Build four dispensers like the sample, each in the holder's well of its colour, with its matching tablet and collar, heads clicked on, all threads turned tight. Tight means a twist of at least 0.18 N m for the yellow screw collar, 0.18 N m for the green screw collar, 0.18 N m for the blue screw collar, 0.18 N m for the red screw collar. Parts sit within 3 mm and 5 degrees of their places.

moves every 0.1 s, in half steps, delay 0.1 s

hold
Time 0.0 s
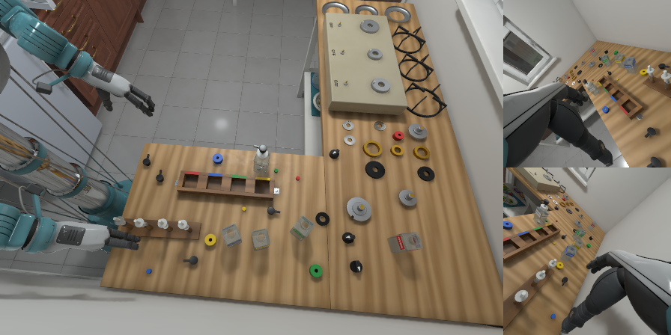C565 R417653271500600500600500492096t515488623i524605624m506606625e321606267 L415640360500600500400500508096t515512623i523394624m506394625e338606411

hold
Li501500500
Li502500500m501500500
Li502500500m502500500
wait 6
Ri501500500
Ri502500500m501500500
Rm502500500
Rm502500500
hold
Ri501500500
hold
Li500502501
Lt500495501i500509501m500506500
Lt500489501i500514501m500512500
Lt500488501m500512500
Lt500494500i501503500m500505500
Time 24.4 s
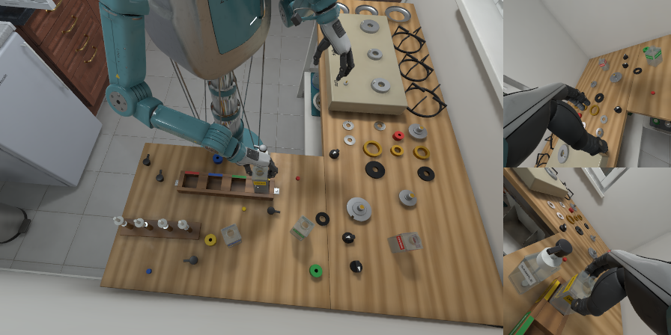C565 R508691334511598485599488494046t515516624i524577625m506577625e414637368 L561640401500600500424500565074t515498625i524409626m506409625e538639472

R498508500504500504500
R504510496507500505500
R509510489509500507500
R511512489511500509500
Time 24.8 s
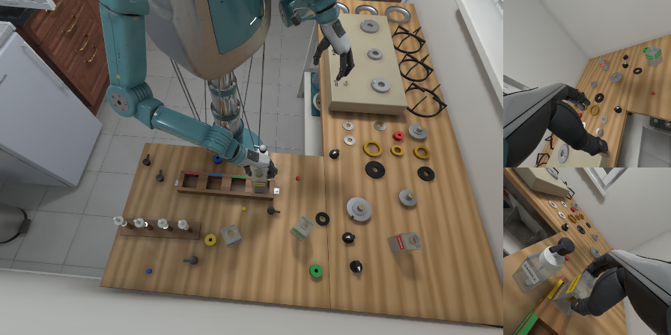C565 R508693333508599489599491493046t515516624i524577625m506577625e415637368 L561640401500600500424500565074t515498625i524409626m506409625e538639472

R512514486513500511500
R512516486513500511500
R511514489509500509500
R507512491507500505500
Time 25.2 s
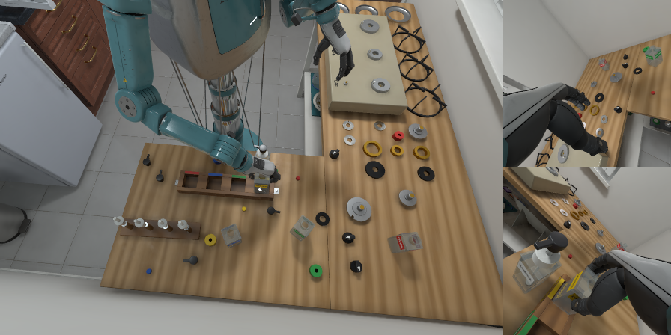C565 R511696331501600498600499493046t515516624i524577625m506577625e422636363 L561640401500600500424500565074t515498625i524409626m506409625e538639472

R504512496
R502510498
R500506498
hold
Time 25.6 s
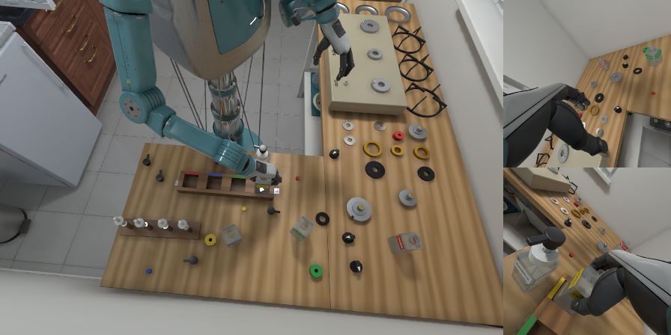C565 R511698330499600500600501493046t515516624i524577625m506577625e425636362 L561640401500600500424500565074t515498625i524409626m506409625e538639472

hold
Rt500521496i499490498m500490498
R500506500t500507499i500497499m500497499
Rt500499500i500501500m500501500
Rt500499500i500501500m500501500
R498504500t500498500i500501500m500501500
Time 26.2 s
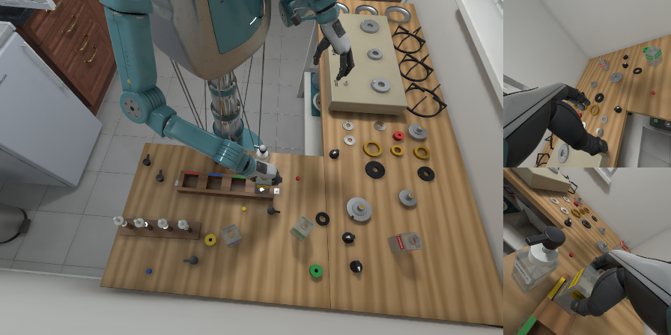C565 R512698330499600500600501493048t515515624i524579625m506579625e426636362 L561640401500600500424500565074t515498625i524409626m506409625e538639472

Rt500498500i500502500m500502500
Rt500494500i500505500m500505500
Rt500492500i500508500m500509500
Rt500494500i500506500m500507500
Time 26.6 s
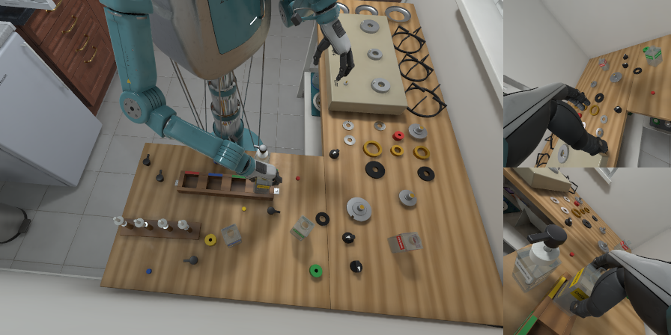C565 R511699330499600500600501493055t515512624i524582625m506582625e426636362 L561640401500600500424500565074t515498625i524409626m506409625e538639472

hold
Rm501500500
R500488500m500499500 L510508497500492500500t500496500i500504500m500506500e508498503
R500466500e494500501 L527524493500478500500t500491500i500510500m500511500e523492507
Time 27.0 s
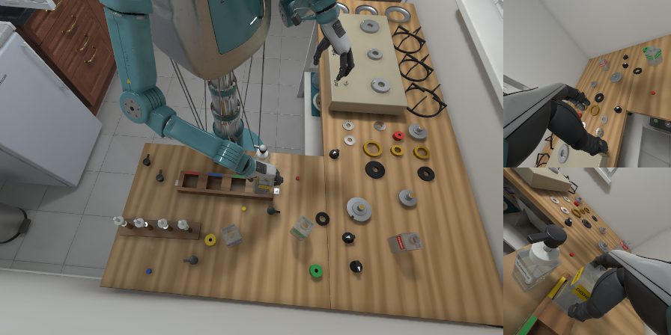C565 R511699330499600500600501493066t515506624i524587625m506588625e426636362 L561640401500600500424500565074t515498625i524409626m506409625e538639472

R500440500 L547542488500462500500t500490500i500511500m500512500e533488506
R502420500500500502500 L563558485500446500500t500490500i500510500m500512500e517492492
R515416490500508502500t500506500i500494500m500494500 L572566481500438500500t500491500i500511500m500512500
R537426475500520500500t500512500i500489500m500489500 L574568479498436500500t500491500i500507500m500505500
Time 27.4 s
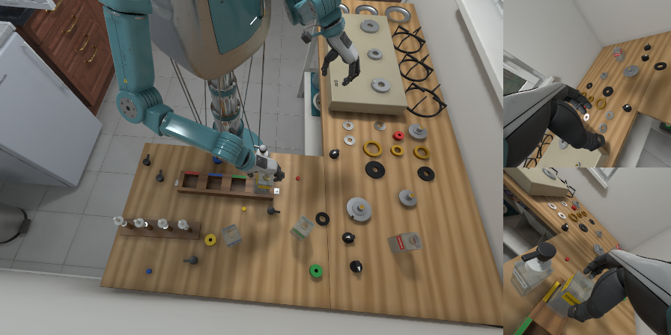C565 R511689330499600500600501493066t515506624i524588625m506587625e424635360 L568647399500600500412500548054t515489625i524419626m506420625e543637472

R560450463500534500500t500512500i500488500m500488500 L576568481500436498500t500491500i500506500m500504500
R575478455500544500500t500511500i500488500m500488500 L578568481500436498500t500496499i500504499m500504499
R581496450500546498500t500509500i500495500m500495500 L576566479498438498500t501483496i499512498m500511497e506468435
R581500450498546498500t500502500i500495500m500495500 L570566480498440500500t500498500i500502500m500501500e526454434
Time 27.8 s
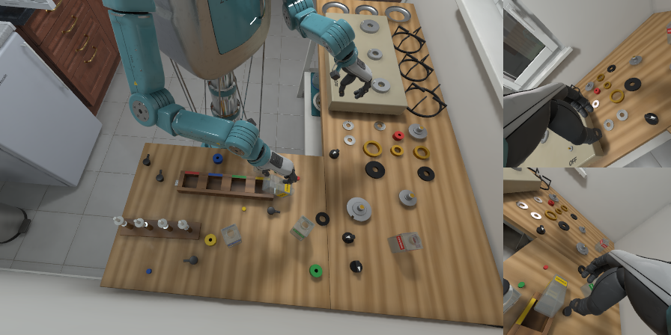C565 R523676323498600500595502470040t515518624i524574625m506574625e436635359 L587663395500600501400500496033t516478625i524429626m506430625e541635461

R581502452498546498500t500503500 L562558483500446500500t500489498i499505499m500504499e539444437
R581504452498546498500e594470491 L549544486500458498500t499506502i501495501m500495502e534444444
R573502457498540500500t501510498i499495499m500495498e578456477 L533526492500472498500m500496501e521456459
R554500465498530500500t500501500i500499500m500499500e562458481 L514512496
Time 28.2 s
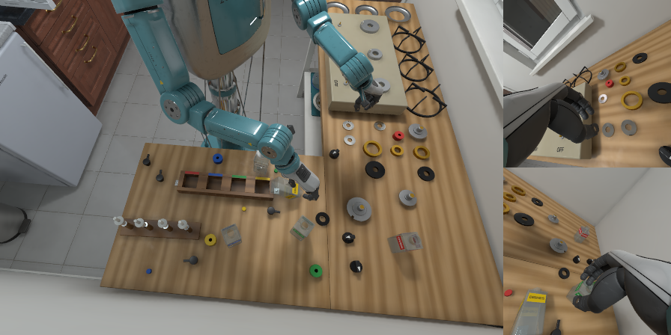C565 R538676314500600501582501443032t515522624i524570625m506569625e457632359 L599675391499600501408500460018t516469623i523435625m506435624e548624448

R534500478498520498500i500501500m500501500 Lt500503500i500499500
R515500490
hold
R498502500500500500500
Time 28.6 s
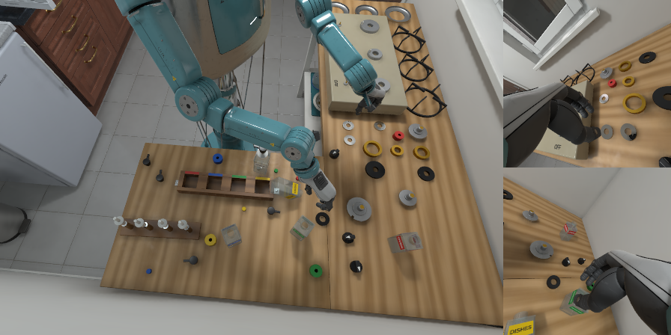C565 R549676307500600500569500427029t515525624i524569625m506569625e467625356 L602677391500600500412500453030t515476625i524431625m506430625e549621445

hold
R500500500
hold
R500498500 L500498500
Re498508498 Le502510502
